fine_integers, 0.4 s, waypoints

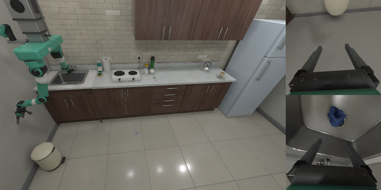R 146 -696 924, 14 -45 -88, 96 29 0, 80. L 429 200 908, 48 0 -88, 0 100 0, 80. Base. Camera -698 1274 1983, -15 -77 -61, -99 16 4
14621,-69618,92367,16259,21799,-4025,7961,42857,19976,90828,4,26416,3,8000,0,0,0

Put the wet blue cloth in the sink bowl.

done
